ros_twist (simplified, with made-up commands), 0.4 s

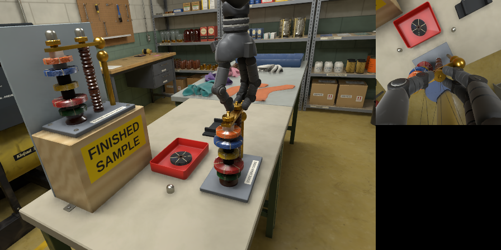R 497 -561 1099, 0 -1 -100, -80 -61 1, 16, tips 0 -20 176, 15 18 177, -15 20 178. Base. Camera 560 31 1306, 11 -91 -41, -99 -8 -8

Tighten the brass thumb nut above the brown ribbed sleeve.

twist: {linear: {x: 0.000, y: -0.003, z: -0.001}, angular: {x: 0.00, y: -0.02, z: -1.82}}
gripper: {position: 0.002}
thumb: {thumb_x: 0.000, thumb_y: 0.000, thumb_z: 0.000}
index: {index_x: 0.000, index_y: 0.000, index_z: 0.000}
middle: {middle_x: 0.000, middle_y: 0.000, middle_z: 0.000}
cmd_vel: {linear: {x: 0.000, y: 0.000}, angular: {z: 0.000}}
